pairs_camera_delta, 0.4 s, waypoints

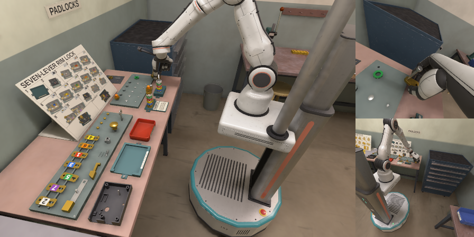R -138 -278 1221, -22 70 68, 18 -66 73, 21, tips 22 46 177, 34 88 178, 9 90 179, -14 61 79, -31 60 72. Base. Camera 1443, 3 -76 -65

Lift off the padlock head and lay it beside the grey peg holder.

position x=+1 y=+8 z=+6 rotation rx=+0.6 ry=-2.2 rz=+2.6 grip=-15 thumb thumb_x=+1 thumb_y=+16 thumb_z=-5 index index_x=-1 index_y=-6 index_z=-2 middle middle_x=+0 middle_y=-9 middle_z=-3 ring ring_x=+0 ring_y=+0 ring_z=+0 little little_x=+1 little_y=+0 little_z=+0 | base forward=+0 left=+0 turn_left=+0.0
